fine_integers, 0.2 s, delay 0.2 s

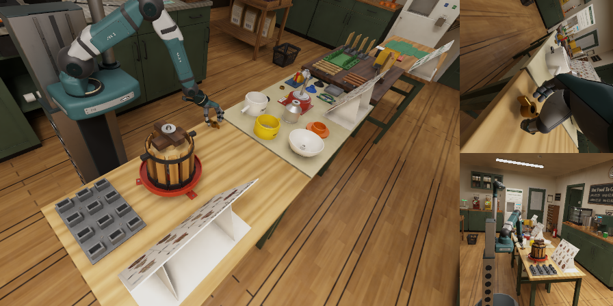R 357 461 808, 36 -4 -93, 11 99 0, 54, tips 15 12 124, 21 82 126, 4 82 125. Base. Camera 989 -292 1585, -39 59 -71, 75 65 13
35719,46080,80800,1532,27650,-321,5443,1522,1237,12442,2142,8179,12558,405,8181,12514,0,0,0

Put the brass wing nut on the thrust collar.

35721,46102,79782,1533,27647,-299,5464,1537,1222,12443,2139,8196,12559,405,8233,12538,-11,0,0
